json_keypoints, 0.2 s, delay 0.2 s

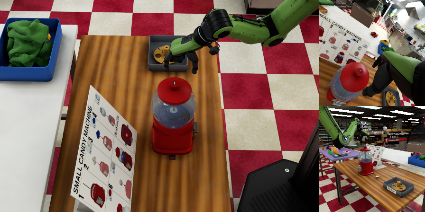R 486 -301 344, 0 0 -100, 82 -58 0, 50, tips 15 2 124, 15 92 125, 6 44 74, -10 40 66. Base. Camera 991 616 1406, -27 -58 -77, -91 42 1
{"arm": {"points": [486.3, -301.1, 464.4, 457.4, -280.8, 344.4, 515.1, -321.3, 344.4], "thumb": [15.0, 2.2, 124.5], "index": [14.9, 91.6, 125.2], "middle": [5.9, 43.8, 74.5], "ring": [-10.1, 40.1, 65.8]}, "base": [0.0, 0.0, 0.000]}

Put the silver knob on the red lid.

{"arm": {"points": [429.1, -352.0, 414.1, 409.2, -334.0, 294.0, 446.8, -373.8, 294.3], "thumb": [14.9, 14.7, 124.5], "index": [14.7, 77.6, 125.1], "middle": [5.9, 43.8, 73.5], "ring": [-10.1, 40.7, 65.6]}}
